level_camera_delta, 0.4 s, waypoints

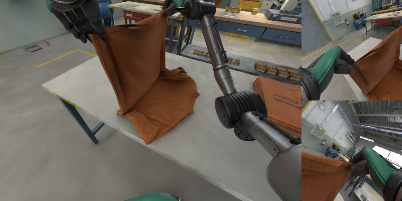R 71 111 666, -33 61 72, -23 -79 57, 0, tips 16 39 124, 22 52 126, 3 48 125, -13 47 121, -27 49 109. L -123 106 325, 15 89 43, 63 25 -74, 0, tips 14 -43 124, 22 -51 126, 3 -48 126, -12 -47 121, -28 -49 110. Base. Head -11 36. Camera 431, 3 73 68, 100 -4 0

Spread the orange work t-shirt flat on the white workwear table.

R497502502500500500500t506543473i496472485m502487492r500500500l500501500 L497502502500500500500t507457472i495527486m503514491r500500500 B551553502
